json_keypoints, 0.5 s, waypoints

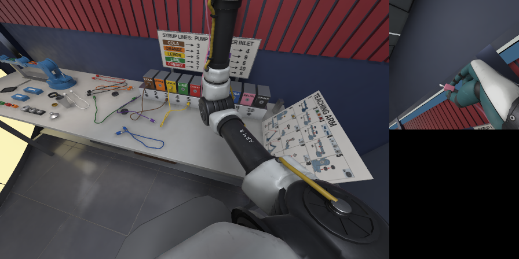R 546 -251 720, 83 55 11, 41 -73 54, 3, tips 18 33 124, 17 57 125, 7 45 62, -10 43 56, -22 42 51. Base. Head -25 48. Camera 79 -37 600, 58 -28 -76, -42 -91 1
{"arm": {"points": [446.6, -316.4, 706.4, 541.1, -242.0, 713.8, 550.8, -259.1, 726.5], "thumb": [18.0, 32.6, 123.8], "index": [16.9, 57.0, 125.4], "middle": [6.8, 44.9, 62.2], "ring": [-10.1, 42.8, 56.0], "little": [-21.8, 41.6, 51.1]}, "base": [0.0, 0.0, 0.000], "head": [-0.436, 0.838]}

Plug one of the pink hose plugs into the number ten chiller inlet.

{"arm": {"points": [446.2, -316.3, 706.9, 541.4, -243.0, 714.6, 549.7, -257.6, 725.4], "thumb": [18.2, 47.6, 118.8], "index": [18.9, 41.3, 119.3], "middle": [6.8, 44.9, 63.0], "ring": [-10.5, 43.8, 55.1], "little": [-21.4, 41.6, 51.2]}, "base": [-0.3, -0.4, 0.000]}
